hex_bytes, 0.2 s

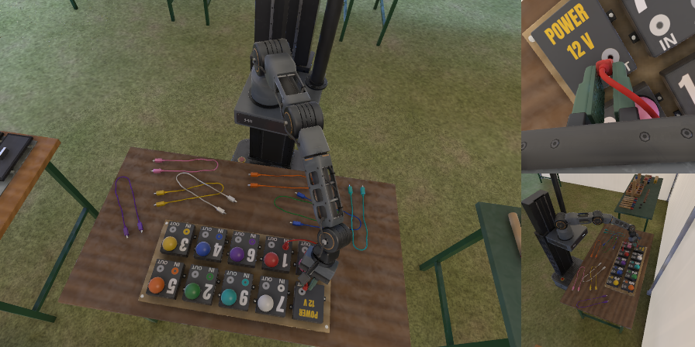R 178 965 226, -26 87 -42, -85 0 53, 13. Base. Camera 1058, 3 84 53, 100 -3 0

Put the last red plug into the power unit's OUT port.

804807804800800800FFF800800800
